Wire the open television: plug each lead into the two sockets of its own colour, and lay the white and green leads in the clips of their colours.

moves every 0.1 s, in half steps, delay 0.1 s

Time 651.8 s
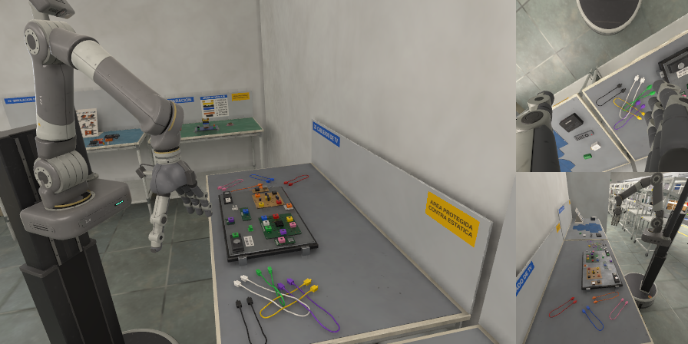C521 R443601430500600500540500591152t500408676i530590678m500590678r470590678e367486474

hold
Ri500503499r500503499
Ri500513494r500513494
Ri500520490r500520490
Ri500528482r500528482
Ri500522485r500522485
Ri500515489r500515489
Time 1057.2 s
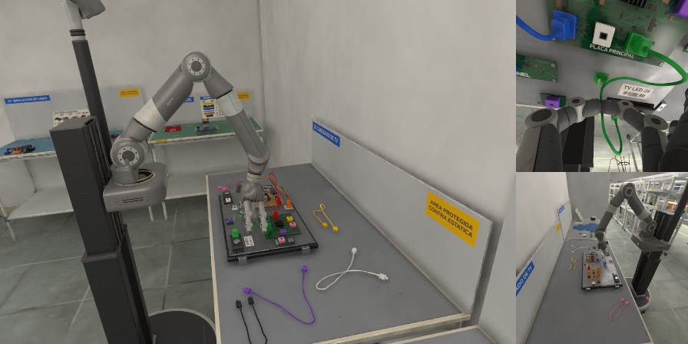C521 R477662536475596485536495407000t500487658i530625656m500507660r470625657e445510547

hold
R503506500
R504512502
R504516502
R501516502
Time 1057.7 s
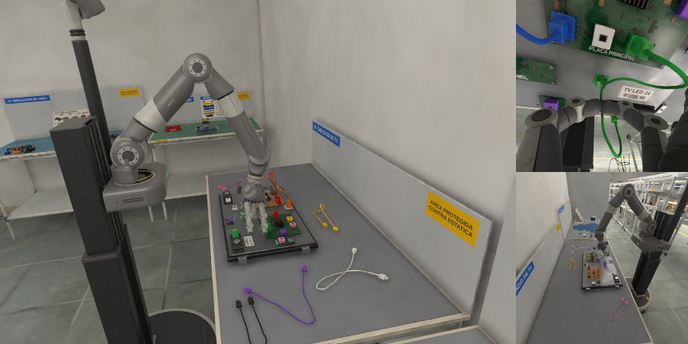C521 R478664536475596485536495407000t500487658i530625656m500507660r470626655e446511547

R500514500
R500510500
hold
hold
hold
R500506500
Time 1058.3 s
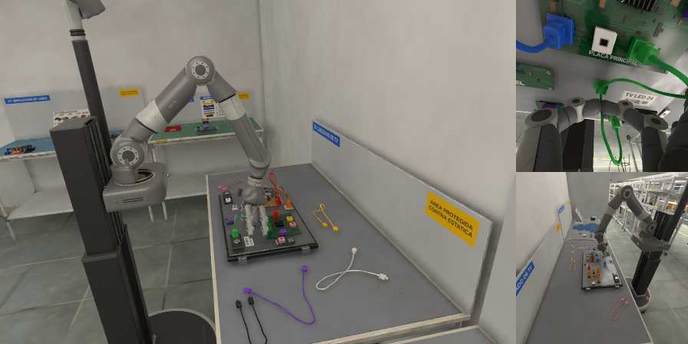C521 R478666536475596485536495407000t500487658i530625656m500507660r470626655e448514547

R498512501
R497514502
R496512501
R494510499
R496508501
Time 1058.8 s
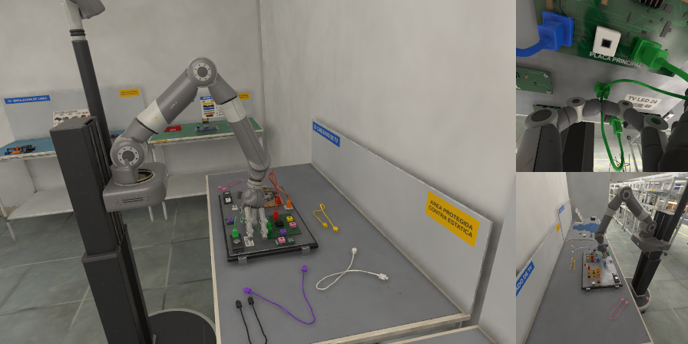C521 R477669536475596485536495407000t500487658i530625656m500507660r470626655e449515548

hold
hold
hold
R498504501
R497508502
R497508502
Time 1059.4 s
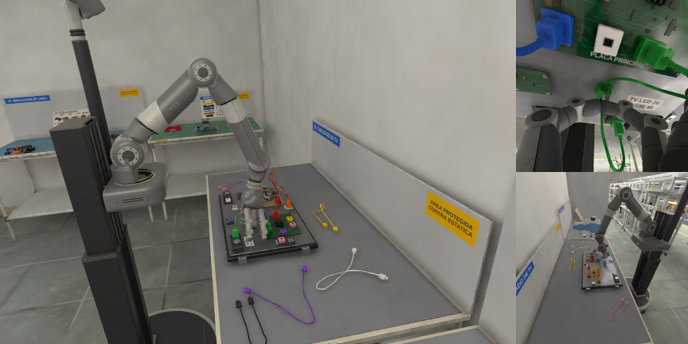C521 R477670537475596485536495407000t500487658i530625656m500507660r470626655e450516548

R497506502
hold
hold
hold
Rt500493499i500499501m500512500r500499501
Rt500485500m500520500
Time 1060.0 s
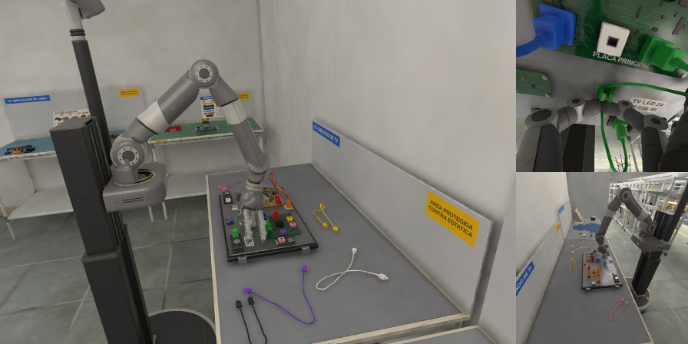C521 R476672537475596485536495407000t500487658i530625656m500507660r470626655e450517549

Rt500483500m500522500
Rt500489500m500513500r500499501
Rt500497500m500502500
Rt500502500m500496500
hold
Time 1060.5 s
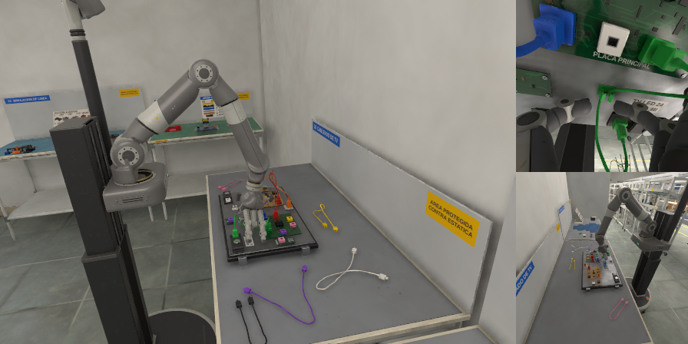C521 R476672537475596485536495407031t500473657i530624657m500527660r470625657e450517549

hold
R500490500
R500478500
R500466500
R503456500
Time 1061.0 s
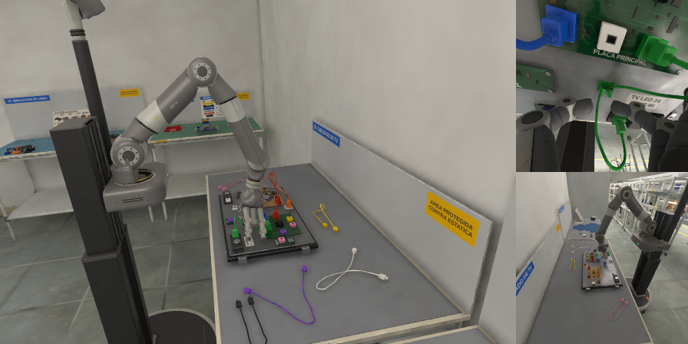C521 R476669537475596485536495407025t500475658i530624657m500523660r470625657e449515548

R506446501502500493500
R510440500505498486500
R522436496507496482500
R540434490509492478500
R564444479508488481500
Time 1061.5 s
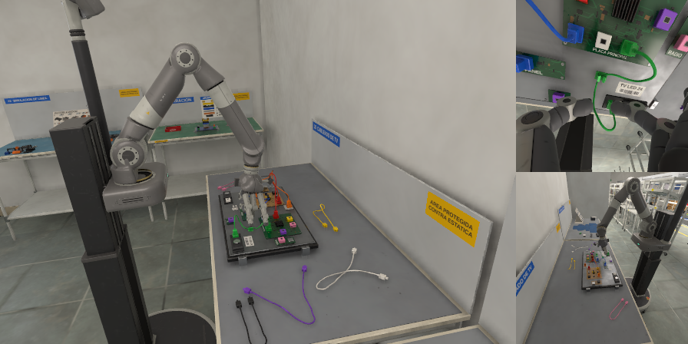C521 R481653537487598489538494408025t500475658i530624657m500523660r470625657e437503545

R581456471505486486500
R599474465503484488500
R609490462502484489500
R613498460503484490500
R613500460503482490500
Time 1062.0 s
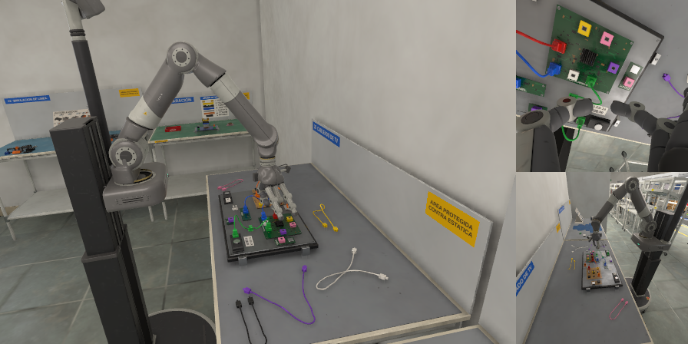C521 R507644528501600492550493414025t500475658i530624657m500523660r470625657e437502537

R614500459504482489500
R613500460504484489500e546544455
R614502459503484488500
R613506460503482488500
R609518462504482489500
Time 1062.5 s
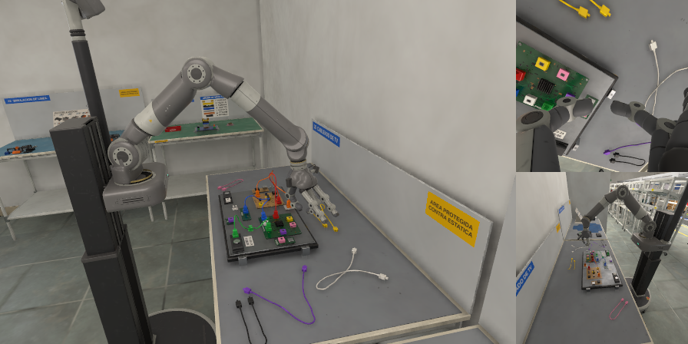C521 R538644517511599496563490423025t500475658i530624657m500523660r470625657e451514526

R602532463505482486500
R596552465505482484500
R590566467504482482500
R583570470505484486500
R576570475505486494500
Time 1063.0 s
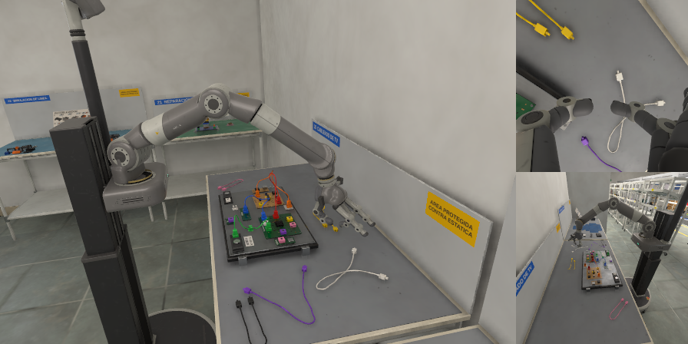C521 R566657507522598503575485435025t500475658i530624657m500523660r470625657e465536515

R564566479505488496500
R552562483505490496500
R534548489
R516532495500498497500
R506516501
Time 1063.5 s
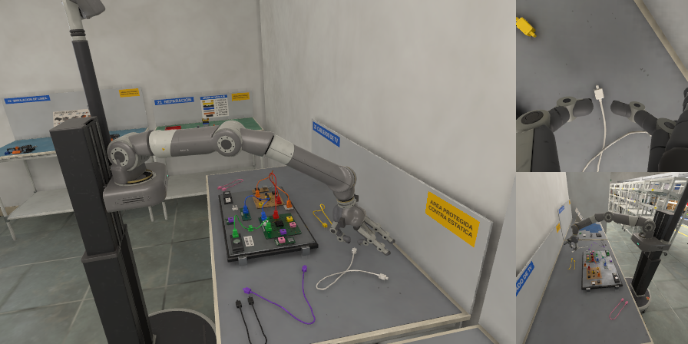C521 R580672502523597508580486441025t500475658i530624657m500523660r470625657e473567509

R501506502502500499500
hold
R500500500
hold
R501508502500498500500
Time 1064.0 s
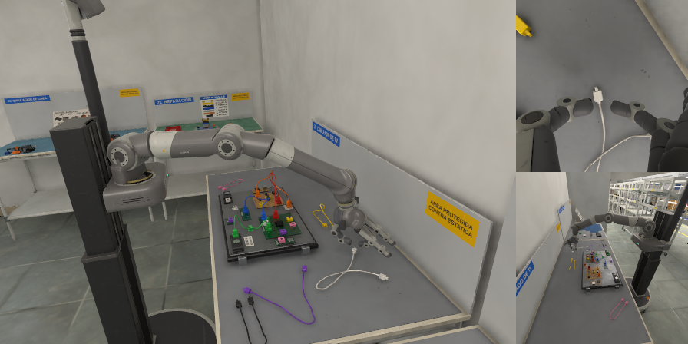C521 R580673502523597509580486442025t500475658i530624657m500523660r470625657e473570509

R501522502500494500500
R501530502
R500530500
R500526500
R500522500
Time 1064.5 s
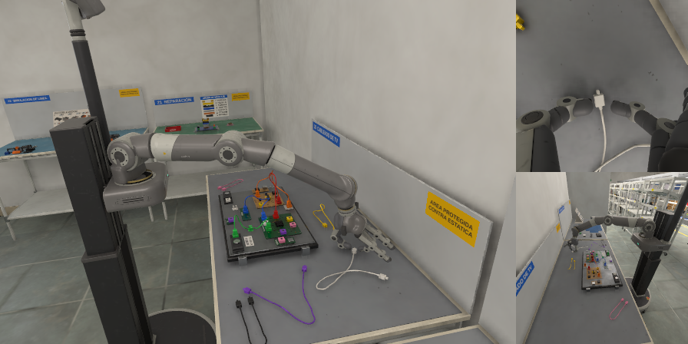C521 R580679502523597510582486444025t500475658i530624657m500523660r470625657e473576509

R500512500
R500504500
R500504500
hold
Rt500499501m500499501
Rt500502501m500496501
hold
Rt500503501m500495500
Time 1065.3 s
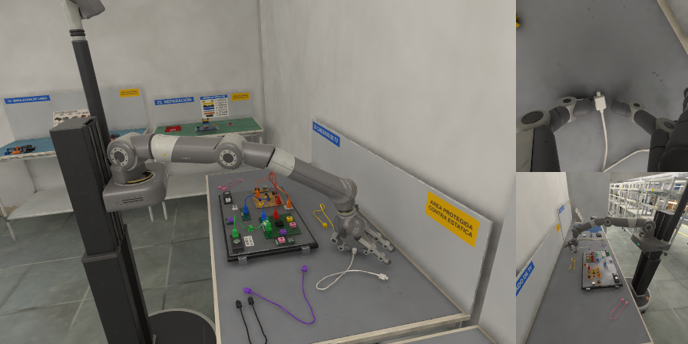C521 R580681502523597510581486444023t500476657i530624657m500522660r470625657e473578509

Rt500504501m500494500
hold
Rt500503500m500495499
Rt500499499m500498498
Rt500501498i500496504m500494496r500495504
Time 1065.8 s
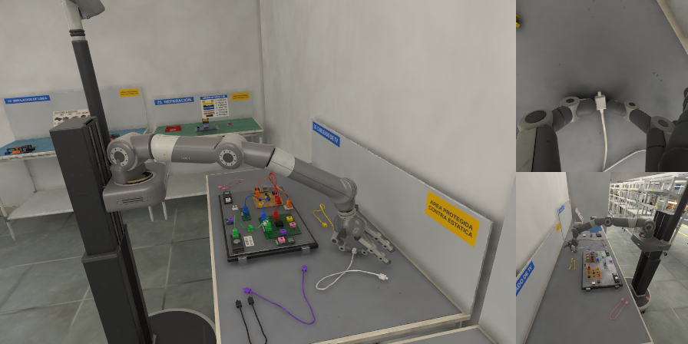C521 R580681502523597510581486444014t500479658i530624657m500516661r470625657e473578509

Rt500504497i500493506m500491495r500493506
Ri500493506r500493506
Rt500505498i500492506m500492497r500492506
Rt500506498i500492506r500492506
Ri500492506m500492497r500492506
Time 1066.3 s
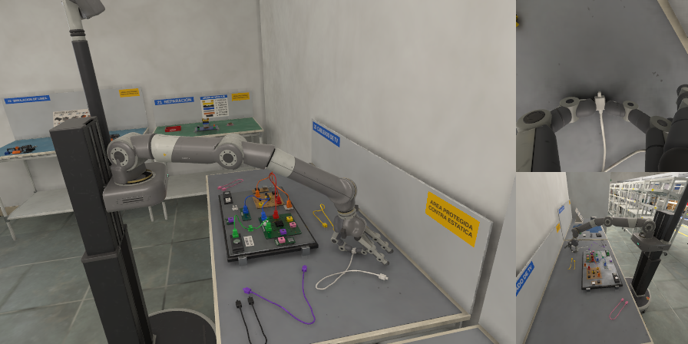C521 R580682502523597510581486444011t500479657i530617663m500514659r470617663e473578509

Ri500492505r500492505
Ri500492505r500492505
R500494500i500492505r500492505
R500482500i500492505r500492505
R496466501497508500500t500504499i500492504m500494498r500492504
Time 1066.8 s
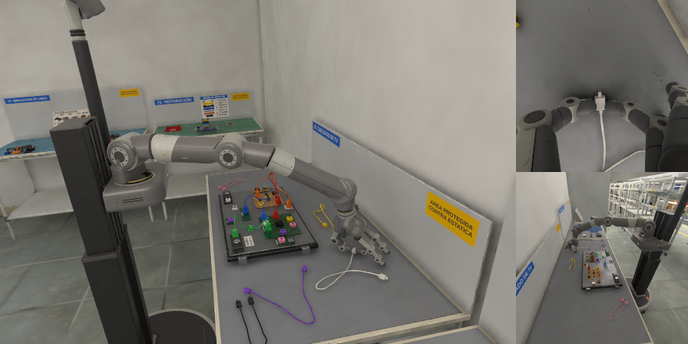C521 R580681502523597510582486444011t500480657i530605671m500514659r470605671e473578509

R488456501497518500500t500502499i500495502m500497499r500495502
R479452506496534501500t500503499i500499500m500496499r500499500
R468456507495550504500i500499500m500495498r500499500
R460460507495562504500t500504498i500498501m500494497r500498501
R458466507494568505500i500497501m500493496r500497501
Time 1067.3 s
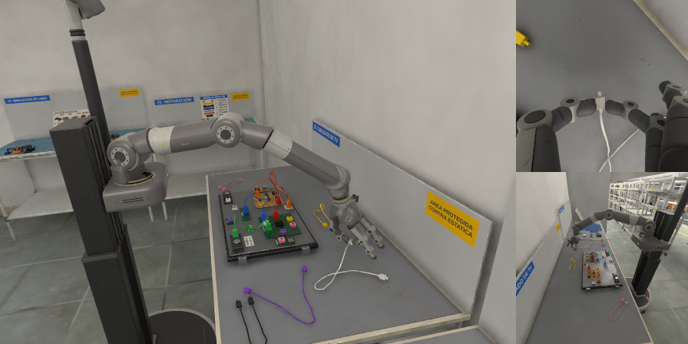C521 R576670503524597501565485425012t500480658i530598675m500514660r470598675e472558514

R453474508494572509500t500505497m500492496
R452484509497572512500t500506497i500498501m500491496r500498501
R450492507498572514500m500492496
R449500506498572514500t500507497m500491496e501508537
R449510506500572513500
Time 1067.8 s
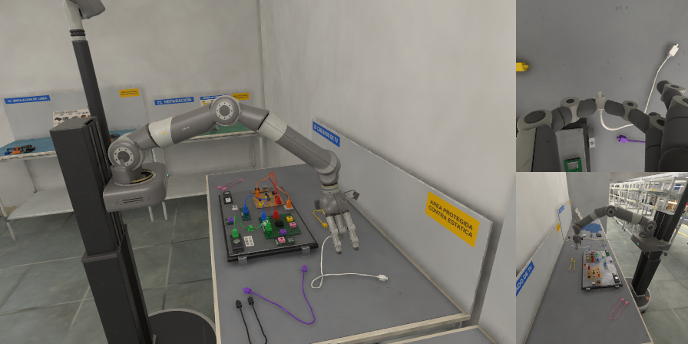C521 R562664504511598485504485401011t500480657i530595676m500514660r470595676e470548530

R452518506501570512500
R461526505500560510500
R472532503502546509500
R481530502502530506500
R491522502500514503500
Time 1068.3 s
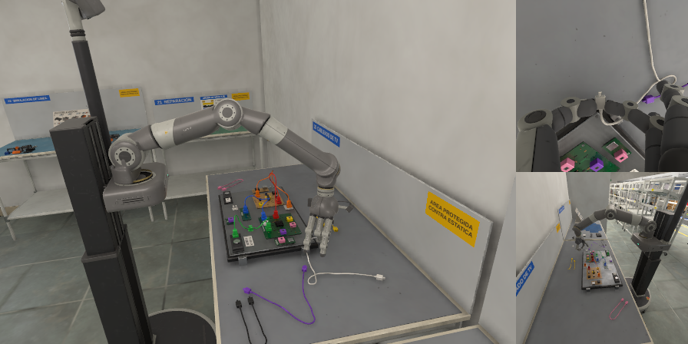C521 R550669505492599485449484416011t500480658i530595676m500514660r470595676e472553535

R497512500t500506497m500491496
R500504500500500500500t500504498i500499500m500494498r500499500
Rt500503498i500502499m500496499r500502499
Ri500504498r500504498
Ri500506497r500506497
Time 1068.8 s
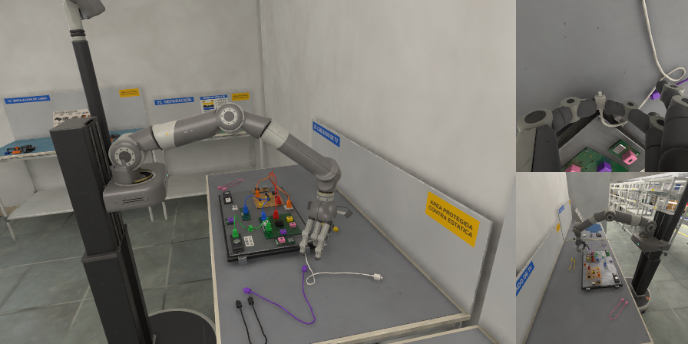C521 R549672505490599486443483419011t500480658i530594676m500514660r470594676e472556535

Ri500505498r500505497
Ri500504498m500495498r500504498
Rt500503499r500503499
R498502501
R498512501i500501499
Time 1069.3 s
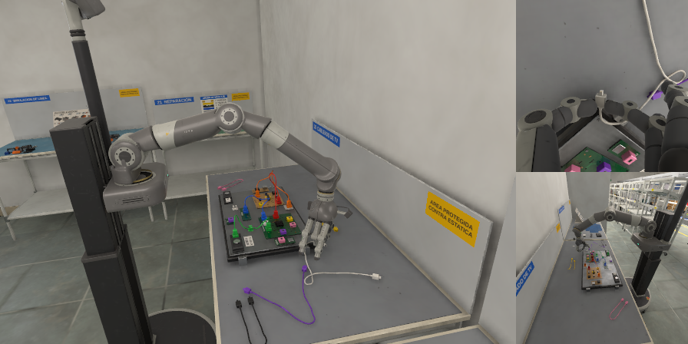C521 R549672505490599486443483419010t500481657i530601673m500513660r470601673e472556535

R500524500496500501500
R500526500490498497500
R501520504484496489500
R498514504477494480500t500503499i500500501m500495498r500499500
R496510505474492472500t500503499i500497502m500493497r500497502
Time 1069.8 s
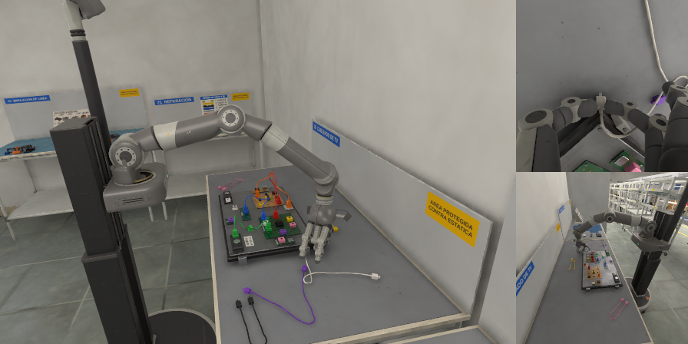C521 R550677505494598479444479420009t500481657i530602672m500514660r470602673e472557539

R496510505474492469500t500504499i500495503m500492497r500495502
R496510505473490468500t500504498i500494503m500491496r500495502
R496510505475490467500t500505498m500490495r500496502
R496508505475490467500i500497501m500489495r500498501
R498508504475492467500i500498501r500498501
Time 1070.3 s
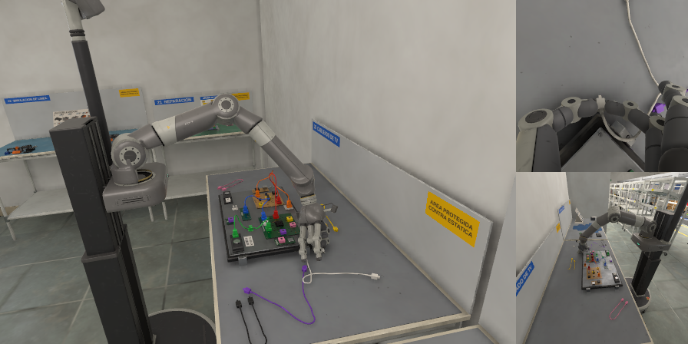C521 R550678505523587458444476420009t500482657i530597675m500514660r470597675e465552561

R498508504477492467500
R500506503481492472500
R501502502484494479500
R501502502492496489500
hold
